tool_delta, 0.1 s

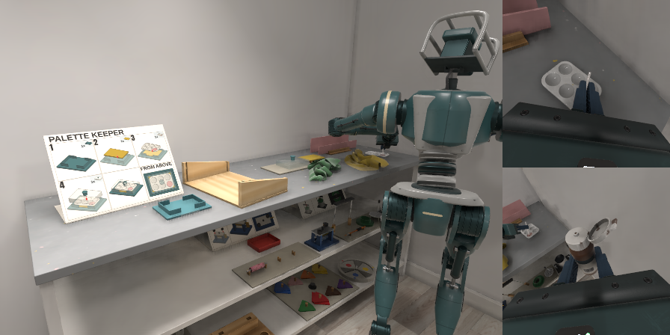R 1144 263 1523, -8 48 87, 100 -2 10, 30. L 779 392 1824, 16 60 78, 98 0 -21, 3. Base. Camera 447, 0 27 96, 100 0 0

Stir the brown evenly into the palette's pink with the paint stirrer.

R500500500500500500499 L502504502500500500497 B500500500
